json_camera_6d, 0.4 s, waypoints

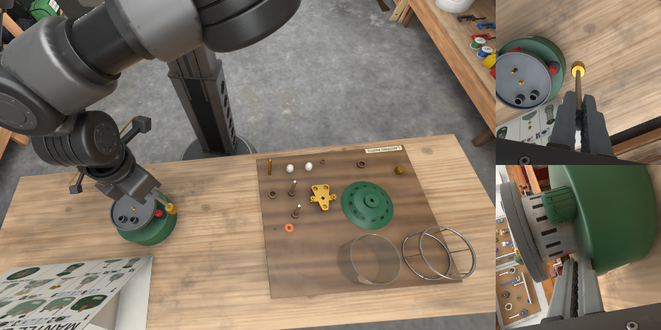R -352 76 715, 83 55 0, -19 29 94, 3. L -205 57 502, 8 44 89, 81 50 -31, 7. Base. Camera 735, -6 -45 -89
{"right": {"position": [-0.352, 0.076, 0.715], "rotation": [-0.519, 0.781, -0.346, -0.187, 0.291, 0.938], "gripper": 0.003}, "left": {"position": [-0.205, 0.057, 0.502], "rotation": [0.582, -0.748, 0.319, 0.810, 0.496, -0.315], "gripper": 0.007}, "base": [0.000, 0.000, 0.000]}

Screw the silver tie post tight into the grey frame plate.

{"right": {"position": [-0.353, 0.079, 0.717], "rotation": [-0.523, 0.780, -0.345, -0.196, 0.284, 0.939], "gripper": 0.007}, "left": {"position": [-0.302, 0.043, 0.494], "rotation": [0.552, -0.764, 0.333, 0.830, 0.467, -0.305], "gripper": 0.000}, "base": [0.000, 0.000, 0.000]}
